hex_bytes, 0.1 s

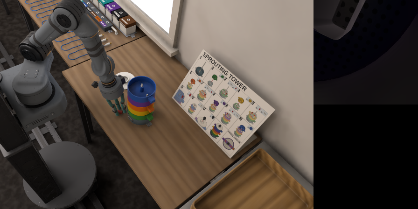R -98 1070 752, 20 98 -4, 33 -10 -94, 28. Base. Camera 1092, 6 80 60, 100 -8 0

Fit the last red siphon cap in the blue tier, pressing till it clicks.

8027FB80C800800800C80800800800
